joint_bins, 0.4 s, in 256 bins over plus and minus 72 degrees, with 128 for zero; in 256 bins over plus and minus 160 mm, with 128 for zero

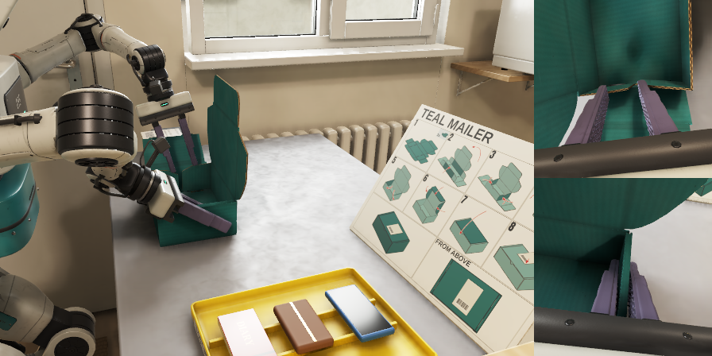R joints 108 37 -129 134 -155 77 -64, 507 -157 32, 81 -1 -58, 0 -100 2, 13. L joints 114 36 -107 110 -80 66 -18, 468 83 80, 21 -21 -95, -98 -4 -20, 44. Torso joints 220. Base. Camera 317 -999 500, 30 87 -39, 95 -32 0

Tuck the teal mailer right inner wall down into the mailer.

131 130 130 129 134 124 126 25 128 128 128 128 128 128 128 89 128 128 128 128
